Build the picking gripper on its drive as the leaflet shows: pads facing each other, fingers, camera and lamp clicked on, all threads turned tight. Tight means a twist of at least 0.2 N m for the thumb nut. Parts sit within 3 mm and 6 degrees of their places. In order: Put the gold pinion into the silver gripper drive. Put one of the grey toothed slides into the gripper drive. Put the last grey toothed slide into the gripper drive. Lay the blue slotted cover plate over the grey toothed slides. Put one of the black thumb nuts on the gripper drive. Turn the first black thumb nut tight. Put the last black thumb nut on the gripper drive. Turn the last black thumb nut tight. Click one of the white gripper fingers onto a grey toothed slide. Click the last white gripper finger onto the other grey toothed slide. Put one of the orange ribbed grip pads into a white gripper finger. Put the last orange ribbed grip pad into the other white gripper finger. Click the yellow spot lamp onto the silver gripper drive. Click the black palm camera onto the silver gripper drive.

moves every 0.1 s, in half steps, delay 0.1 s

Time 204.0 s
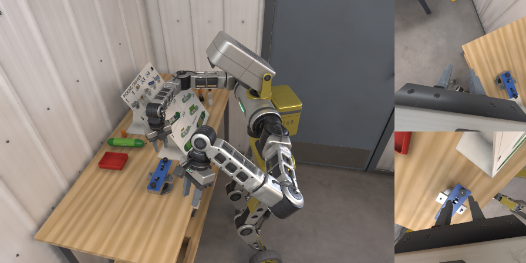C539 R444713488498600500586502551037e471666555 L482676385475595480439501579037e550665373

R439422537492520515500
R427446553491520517500
R421468566491520521500
R427488579491520521500
R437500589491520521500
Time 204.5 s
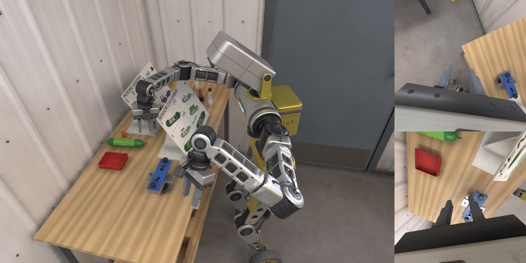C539 R425697502481598494593520532037e472657565 L482676385475595480439501579037e550665373

R456506598493518519500
R477504604496518515500e528502592
R497502607496518512500
R511498609497518506500
R521500609502518500500
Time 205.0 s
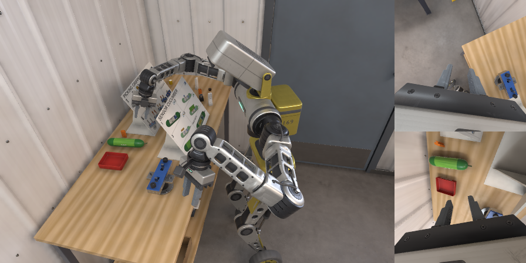C539 R418697534465594493593535512037e481660593 L482675385475595480439501579037e551665373

R530500606504518499500
R536500605505518493500
R538500605506518489500
R540502606508516487500
R540504608510516485500
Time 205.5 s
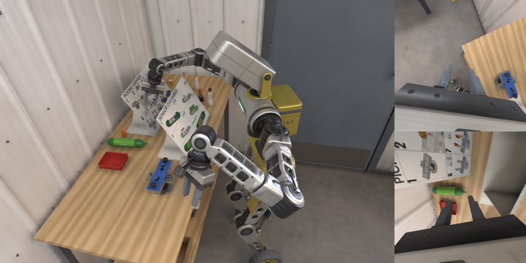C539 R427698560470595502595530499037e492661608 L482676385475595480439501579037e551665373

R538504607511516483500
R538506607511516483500
R536508607511516483500
R534510607511514483500
R531512608511514483500e535502522
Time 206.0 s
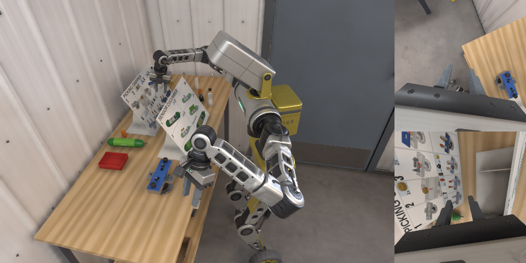C539 R437699590486598515598516486037e504663618 L482675385475595480439501579037e551665373

R529514608508514485500e533500520
R532514606508512487500
R532518604508512487500
R534518605508512489500
R536520603508510491500
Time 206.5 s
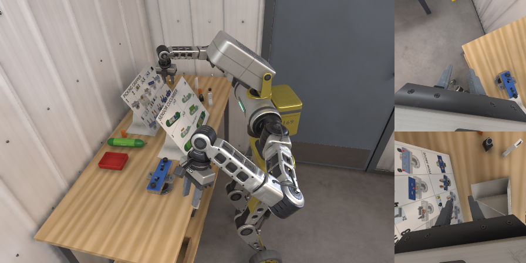C539 R447704623502597524597504474037e515666625 L482676385475595480439501579037e551665373

R539520601505510493500
R541520600505510493500
R545520598505508495500
R549520597505508497500
R552520595505508497500
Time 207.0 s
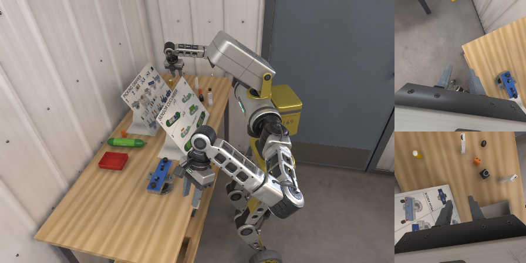C539 R460710651510596527594499466037e525669628 L482676385475595480439501579037e551665373

R554522594505506497500
R557524590504506499500
R559526588504506499500
R559528586504506499500
R559532584504506501500
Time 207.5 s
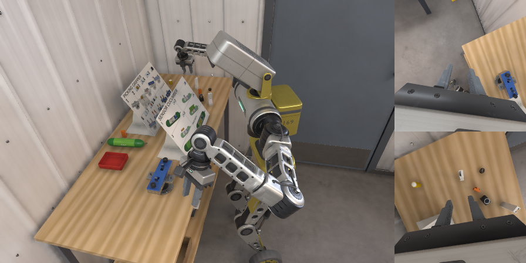C539 R476717676514594529592499460037e533671630 L482675385475595480439501579037e551665373

R556540578504506501500
R550546565
R529542537502502500500
R508532513
R500518502
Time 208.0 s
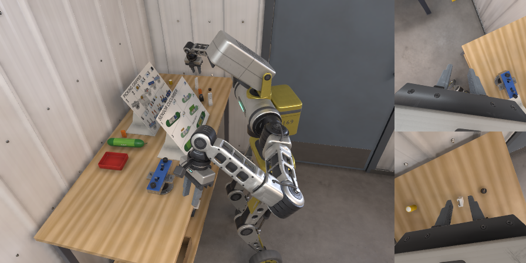C539 R486728690515594531590500457037e536672631 L482675385475595480439501579037e551665373

R500508498
hold
hold
hold
R494514499500502500497
R490530498
